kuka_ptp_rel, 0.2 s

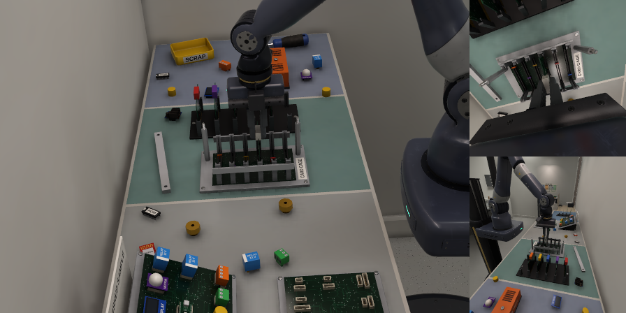R joints 13 34 97 0 49 72, 462 -94 100, 0 0 -100, -100 -8 0, 11. Torso joints 541. Base. Camera 379 1044 865, 10 -80 -59, -100 -7 -7

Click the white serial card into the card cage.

PTP_REL {A1 0.02, A2 1.33, A3 0.31, A4 0.01, A5 -1.62, A6 -0.04}
GRIP(0.2)
